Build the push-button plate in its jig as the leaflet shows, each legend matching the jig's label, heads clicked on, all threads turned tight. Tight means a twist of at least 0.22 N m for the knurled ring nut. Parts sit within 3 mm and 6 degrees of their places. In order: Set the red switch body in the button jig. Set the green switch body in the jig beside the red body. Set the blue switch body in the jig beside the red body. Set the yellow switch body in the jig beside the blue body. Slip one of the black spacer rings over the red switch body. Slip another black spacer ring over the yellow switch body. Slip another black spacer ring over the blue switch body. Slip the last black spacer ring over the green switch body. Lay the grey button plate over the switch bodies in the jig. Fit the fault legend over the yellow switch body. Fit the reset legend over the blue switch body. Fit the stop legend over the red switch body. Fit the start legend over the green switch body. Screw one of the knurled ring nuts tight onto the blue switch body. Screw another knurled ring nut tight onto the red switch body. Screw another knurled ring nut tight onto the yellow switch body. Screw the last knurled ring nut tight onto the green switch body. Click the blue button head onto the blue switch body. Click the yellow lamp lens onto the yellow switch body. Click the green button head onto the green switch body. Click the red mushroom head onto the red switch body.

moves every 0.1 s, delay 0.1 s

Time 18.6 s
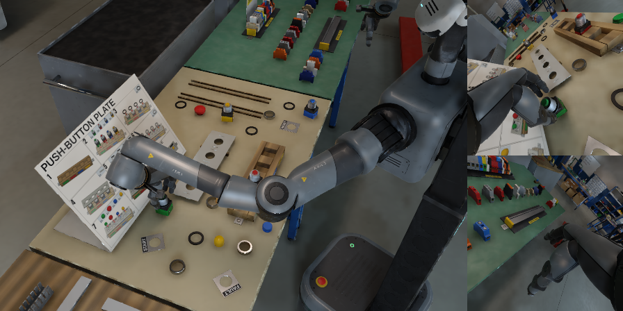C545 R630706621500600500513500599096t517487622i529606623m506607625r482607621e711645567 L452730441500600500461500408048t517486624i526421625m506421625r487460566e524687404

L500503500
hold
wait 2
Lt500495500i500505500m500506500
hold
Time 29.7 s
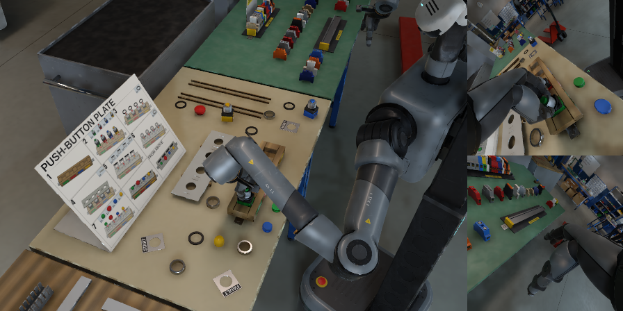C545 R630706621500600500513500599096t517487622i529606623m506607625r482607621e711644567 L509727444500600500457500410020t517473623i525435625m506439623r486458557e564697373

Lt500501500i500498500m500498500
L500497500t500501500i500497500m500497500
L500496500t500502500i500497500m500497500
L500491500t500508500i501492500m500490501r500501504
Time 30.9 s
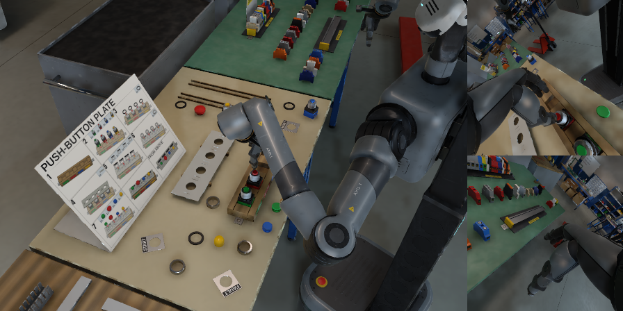C545 R630706621500600500513500599096t517487622i529606623m506607625r482607621e711644567 L522713467500600499440499420048t517486624i526421625m506421625r487460566e551688377

L531504553501512500500e463462525
L529504548501511499500e466453529
L523503537501508499500e475460526
L516502528502505500500e481487522
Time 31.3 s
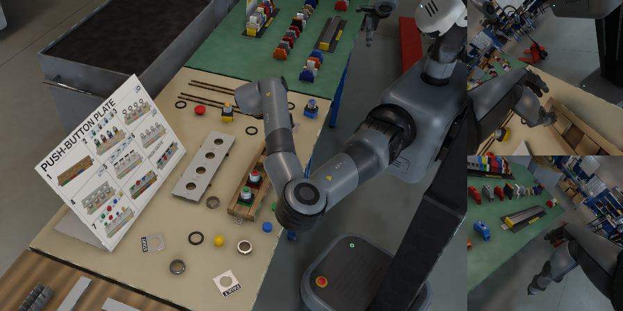C545 R630707621500600500513500599096t517487622i529606623m506607625r482607621e711645567 L534715486500600498428499431048t517486624i526421625m506421625r487460566e536672388

L514502525502505500500e479520522
L515502527501506500500e477538529
L521503537501508500500e474542543
L529504550501511500500e472542561
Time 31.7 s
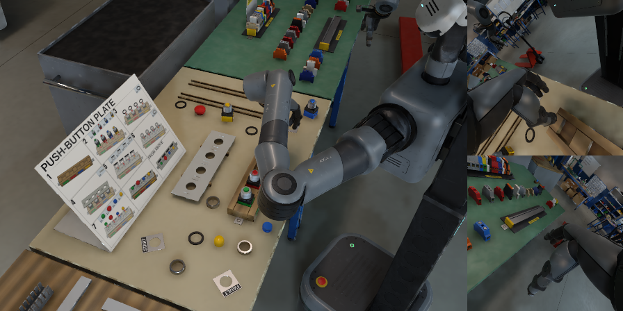C545 R630706621500600500513500599096t517487622i529606623m506607625r482607621e711644567 L542716500500600499422499438048t517486624i526421625m506421625r487460566e527675399

L534503557501513500500e476540574
L535504558501513500500
L534504557501512500500
L533504555501512500500
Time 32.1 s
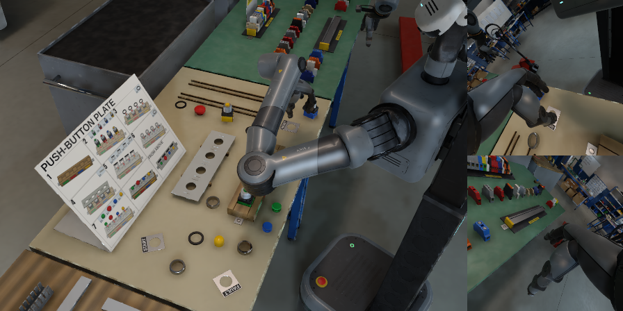C545 R630707621500600500513500599096t517487622i529606623m506607625r482607621e711644567 L556718524500600499411500454048t517486624i526421625m506421625r487460566e516692429

L531505551501511500500
L527506546501510500500
L519507533501507500500
L510508519
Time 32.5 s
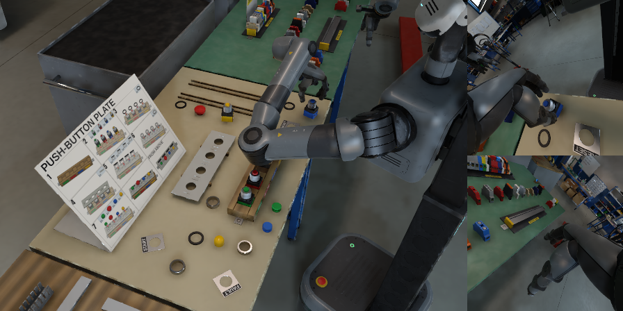C545 R630706621500600500513500599096t517487622i529606623m506607625r482607621e711644567 L568720545500600498405500469048t517486624i526421625m506421625r487460566e518695458

L503507508
L500504502
L499501500501500500500
hold
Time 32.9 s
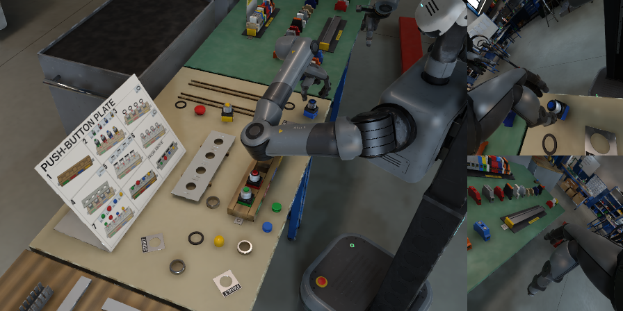C545 R630706621500600500513500599096t517487622i529606623m506607625r482607621e711644567 L570722548500600499405500470048t517486624i526421625m506421625r487460566e520696464

L500500500
hold
hold
L500502500
L501504500
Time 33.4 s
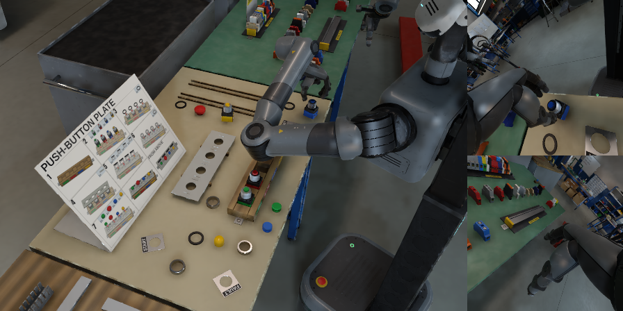C545 R630706621500600500513500599096t517487622i529606623m506607625r482607621e711644567 L570722548500600500405500470048t517486624i526421625m506421625r487460566e520696463

L501505500
L501505500
L501506500
L501506500
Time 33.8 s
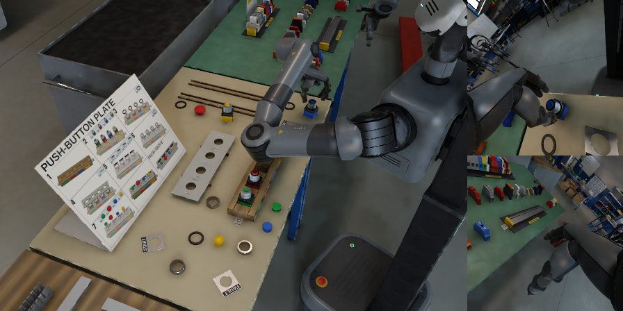C545 R630706621500600500513500599096t517487622i529606623m506607625r482607621e711644567 L570724549500600500405500470048t517486624i526421625m506421625r487460566e520697463

L501506500
L501505500
L501505500
L500506500
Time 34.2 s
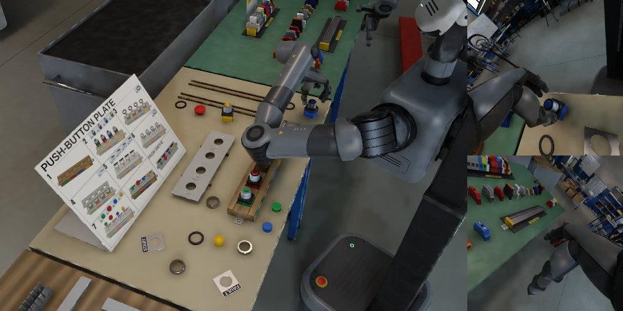C545 R630706621500600500513500599096t517487622i529606623m506607625r482607621e711644567 L571727549500600500405500470048t517486624i526421625m506421625r487460566e521698463

L500506500
L500505500
L500505500
L500505500
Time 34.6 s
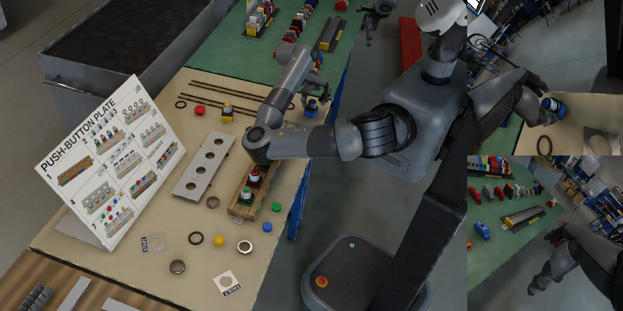C545 R630706621500600500513500599096t517487622i529606623m506607625r482607621e711644567 L571729549500600500405500470048t517486624i526421625m506421625r487460566e521699463

hold
L500501499
hold
hold
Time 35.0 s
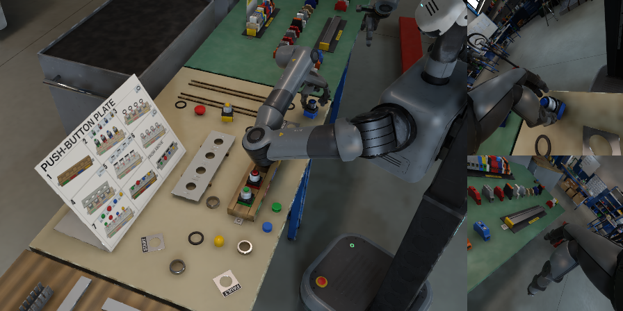C545 R630706621500600500513500599096t517487622i529606623m506607625r482607621e711644567 L571731549500600500405500470048t517486624i526421625m506421625r487460566e521700462

L500500500t500496500i500504500m500503500
Lt500494500i500505500m500505500
Li500505500m500505500
Lt500495500i499505500m500505500
Lt500496500i499505500m500505500
